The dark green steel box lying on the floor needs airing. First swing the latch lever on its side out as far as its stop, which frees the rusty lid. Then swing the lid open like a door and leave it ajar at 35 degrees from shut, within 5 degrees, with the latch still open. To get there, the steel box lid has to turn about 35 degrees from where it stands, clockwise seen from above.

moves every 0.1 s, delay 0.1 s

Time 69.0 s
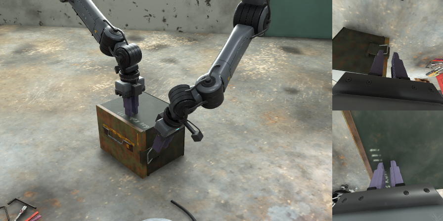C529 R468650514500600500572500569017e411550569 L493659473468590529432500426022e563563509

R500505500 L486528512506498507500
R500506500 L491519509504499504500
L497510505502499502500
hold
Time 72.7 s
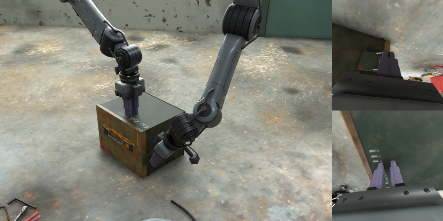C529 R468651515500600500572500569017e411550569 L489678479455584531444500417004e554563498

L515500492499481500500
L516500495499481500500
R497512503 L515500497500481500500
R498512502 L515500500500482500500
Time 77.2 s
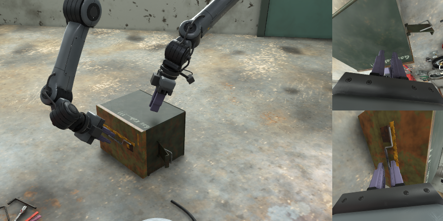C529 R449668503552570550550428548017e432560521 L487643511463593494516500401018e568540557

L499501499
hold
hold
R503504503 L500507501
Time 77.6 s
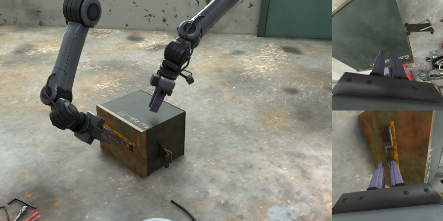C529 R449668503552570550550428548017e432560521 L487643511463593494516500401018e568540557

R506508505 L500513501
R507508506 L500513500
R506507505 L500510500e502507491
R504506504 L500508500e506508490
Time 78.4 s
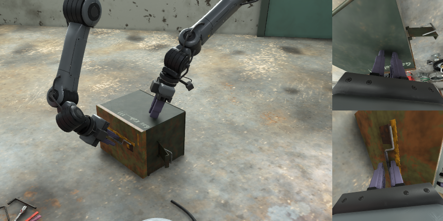C529 R452673506552570550550428548017e433559520 L487649511463593494516500401018e569544552

hold
hold
hold
hold
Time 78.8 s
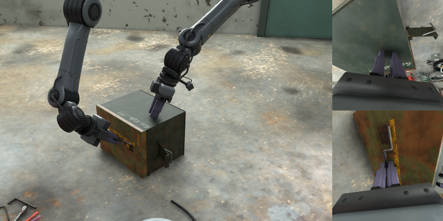C529 R453673507552569550549428548007e433559520 L487649511463593494516500401018e569544552

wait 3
R497502498499503501500 L500509500
R493500496499506501500 L500511500
R488500493499510501500
R485500492500513500500 L500512500500500499500
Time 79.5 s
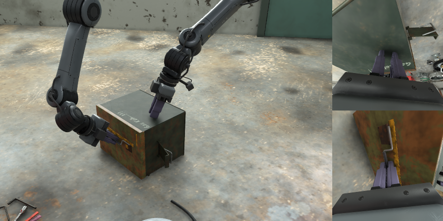C529 R452673506554569548552428546007e432559520 L487649511462592494516500401018e569544552

R481500492500516500500
R479500492500517501500
R478500493500517501500
R478500495500517501500e489499508
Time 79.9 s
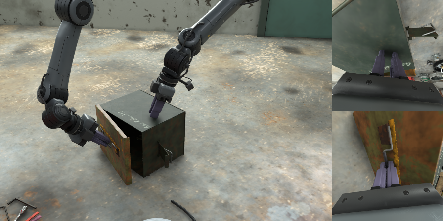C529 R445673503564569533561428533007e426558520 L487649511463593494516500401018e569544552

R479500496500516501500e495501511
R481500498500514500500e495501509
R484500499501511500500e496500507
R488500499501508501500e499501506
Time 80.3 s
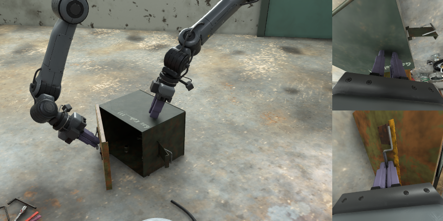C529 R437673501570569516567428516007e421558524 L487649511463593494516500401018e569545552

R491500500501505501500e502502505
R494500500e503502503
R496500500e503501501
R497500500500500501500e501500500
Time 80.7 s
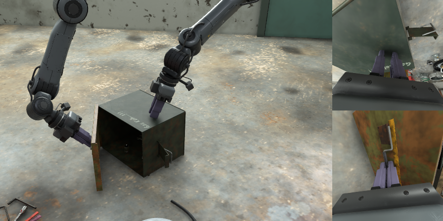C529 R433673501572569509569428510007e421558526 L487649511463593494516500401018e569545552

hold
hold
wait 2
R498500500501499500510
R498500500501500500506
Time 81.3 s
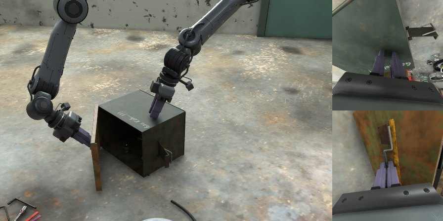C529 R433673501571570509569428509007e421558526 L487649511463593494516500401018e569544552

hold
hold
R499500499500499500500
hold
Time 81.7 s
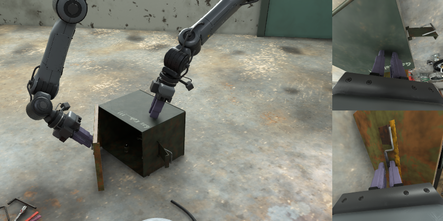C529 R433673501572569509569428509013e421558526 L487649511463593494516500401018e569544552

R496498499 L501508500
R492494499 L502502500
R487488498500500502522 L505492500500500500540
R482482497499500503500e511505511 L507479501500500500540
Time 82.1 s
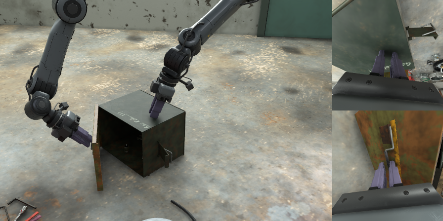C529 R431672501571569510569428510013e421558526 L487649511463593494516500401018e569544552

R478477497499500506540 L509470502500500500540
R472474497499500511540 L509468502500500500540
R472475498499500512533 L506473501500500500540
R477481498499501510500 L503481500500500500526
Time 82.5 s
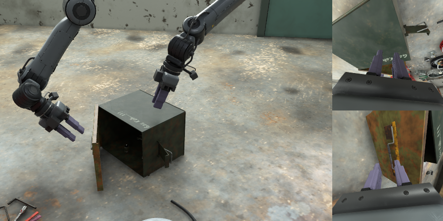C529 R421662499563577509576436511041e429561532 L491637512463593494516500401034e575540556

R485488498499500506500e514502500 L501489500
Re508501499
R500500500500500500500 L501500500
hold
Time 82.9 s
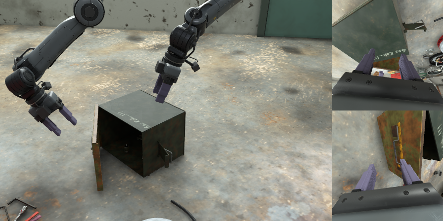C529 R414656498555583507582445511060e435562532 L491632512463593494516500401060e578537558

hold
R499500500
hold
hold
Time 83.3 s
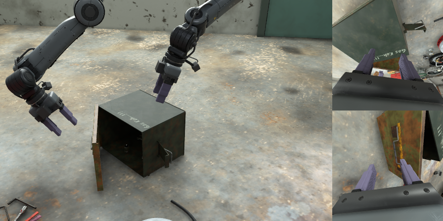C529 R414656499555583508582445511060e435562532 L492632512463593494516500401060e578537558

hold
hold
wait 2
R501501500 L501500501
hold
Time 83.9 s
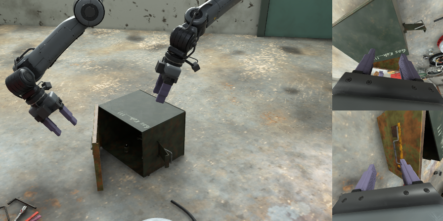C529 R414656499555583508582445511060e435562532 L492632512463593494516500401060e578537558

hold
hold
hold
hold
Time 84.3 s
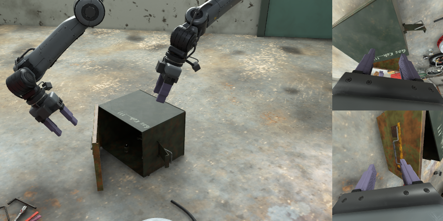C529 R414656499555583508582444511060e435562532 L492632512463593494516500401060e578537558

hold
hold
hold
hold
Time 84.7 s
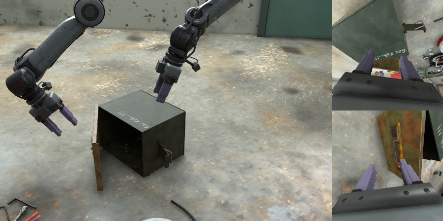C529 R414656499555583508582445511060e435562532 L492632512463593494516500401060e578537558

hold
hold
hold
hold
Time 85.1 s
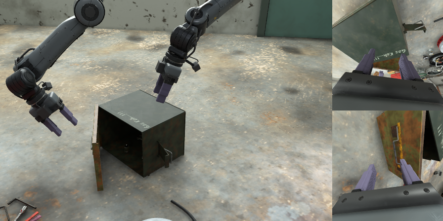C529 R414656499555583508582444511060e435562532 L492632512463593494516500401060e578537558

done
